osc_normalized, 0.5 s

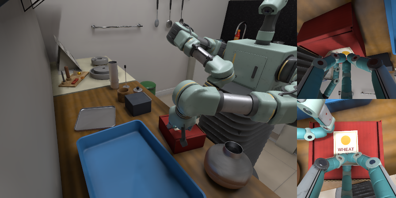R 494 37 92, 51 -12 -85, -61 -75 -26, 0, tips 0 -5 147, 7 4 146, -7 5 147. L 563 63 111, -32 -47 -82, 95 -14 -29, 3, tips 0 10 147, 8 -5 147, -8 -5 147. Base. Camera 913 429 503, -44 -75 -50, -87 50 2

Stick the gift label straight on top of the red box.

[0.000, -0.003, 0.000, 0.000, 0.000, 0.000, 1.00, 0.000, 0.000, 0.000, 0.000, 0.000, 0.000, 0.000, 0.000, 0.000, -0.099, -0.209, -0.157, 0.000, 0.000, 0.000, 0.96, 0.000, 0.000, 0.000, 0.000, 0.000, 0.000, 0.000, 0.000, 0.000, 0.000, 0.000, 0.000]
